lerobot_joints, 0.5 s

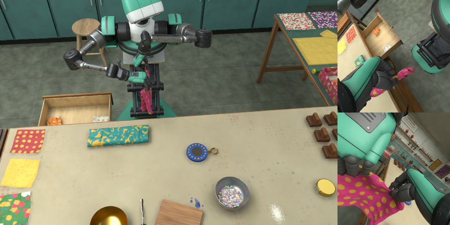R joints 91 44 -70 98 126 -57 -43, 482 8 1074, 0 42 -91, 1 91 42, 0, tips 16 37 125, 22 52 126, 4 50 125, -12 47 122, -28 49 110. L joints 120 29 -85 112 115 -85 -6, 340 4 1075, 0 43 -90, 2 90 43, 0, tips 14 -36 125, 21 -50 125, 4 -50 126, -12 -47 122, -27 -49 109. Torso joints 225. Base. Camera 1739 -5 2270, -66 7 -75, 9 100 1
{"right_j1.pos": 90.7, "right_j2.pos": 43.5, "right_j3.pos": -69.7, "right_j4.pos": 97.9, "right_j5.pos": 125.6, "right_j6.pos": -56.5, "right_j7.pos": -43.4, "right_grip.pos": 0, "right_thumb_x.pos": 15.6, "right_thumb_y.pos": 37.5, "right_thumb_z.pos": 124.6, "right_index_x.pos": 21.6, "right_index_y.pos": 51.6, "right_index_z.pos": 125.9, "right_middle_x.pos": 4.4, "right_middle_y.pos": 49.9, "right_middle_z.pos": 125.4, "right_ring_x.pos": -12.2, "right_ring_y.pos": 47.0, "right_ring_z.pos": 121.6, "right_little_x.pos": -27.7, "right_little_y.pos": 48.8, "right_little_z.pos": 109.6, "left_j1.pos": 120.3, "left_j2.pos": 28.8, "left_j3.pos": -85.0, "left_j4.pos": 111.5, "left_j5.pos": 115.2, "left_j6.pos": -85.5, "left_j7.pos": -6.1, "left_grip.pos": 0, "left_thumb_x.pos": 14.4, "left_thumb_y.pos": -36.0, "left_thumb_z.pos": 125.1, "left_index_x.pos": 20.7, "left_index_y.pos": -49.6, "left_index_z.pos": 125.4, "left_middle_x.pos": 3.7, "left_middle_y.pos": -49.9, "left_middle_z.pos": 125.6, "left_ring_x.pos": -12.3, "left_ring_y.pos": -47.1, "left_ring_z.pos": 121.6, "left_little_x.pos": -27.2, "left_little_y.pos": -49.1, "left_little_z.pos": 109.3, "t1.pos": 225.0, "forward.pos": 0.0, "left.pos": 0.0, "turn_left.pos": 0.0}

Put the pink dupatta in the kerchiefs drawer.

{"right_j1.pos": 90.8, "right_j2.pos": 43.4, "right_j3.pos": -69.8, "right_j4.pos": 97.8, "right_j5.pos": 125.6, "right_j6.pos": -56.5, "right_j7.pos": -43.3, "right_grip.pos": 0, "right_thumb_x.pos": 15.7, "right_thumb_y.pos": 48.6, "right_thumb_z.pos": 120.9, "right_index_x.pos": 20.5, "right_index_y.pos": 43.6, "right_index_z.pos": 122.9, "right_middle_x.pos": 4.2, "right_middle_y.pos": 47.2, "right_middle_z.pos": 123.8, "right_ring_x.pos": -12.2, "right_ring_y.pos": 47.7, "right_ring_z.pos": 121.5, "right_little_x.pos": -27.5, "right_little_y.pos": 49.3, "right_little_z.pos": 109.5, "left_j1.pos": 120.3, "left_j2.pos": 28.9, "left_j3.pos": -85.0, "left_j4.pos": 111.6, "left_j5.pos": 115.2, "left_j6.pos": -85.5, "left_j7.pos": -6.2, "left_grip.pos": 0, "left_thumb_x.pos": 16.0, "left_thumb_y.pos": -48.8, "left_thumb_z.pos": 121.1, "left_index_x.pos": 20.1, "left_index_y.pos": -43.7, "left_index_z.pos": 123.4, "left_middle_x.pos": 4.0, "left_middle_y.pos": -47.9, "left_middle_z.pos": 124.6, "left_ring_x.pos": -12.2, "left_ring_y.pos": -46.8, "left_ring_z.pos": 121.4, "left_little_x.pos": -27.1, "left_little_y.pos": -49.3, "left_little_z.pos": 109.3, "t1.pos": 225.0, "forward.pos": -20.2, "left.pos": -57.9, "turn_left.pos": 0.0}
